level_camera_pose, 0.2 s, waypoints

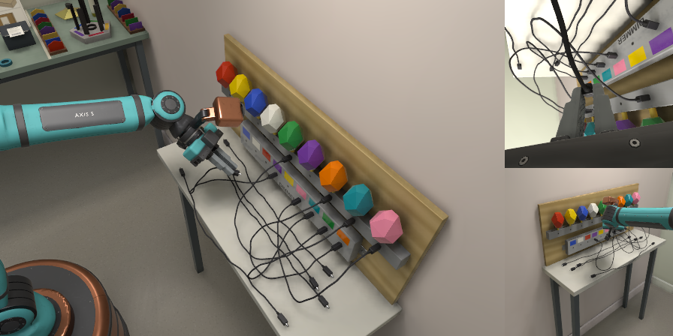R -55 751 713, 72 62 -31, 39 1 92, 11. Camera 1761, 0 72 69, 100 0 0
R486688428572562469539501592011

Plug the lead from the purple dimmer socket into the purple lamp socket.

R495684425577562485519500598000
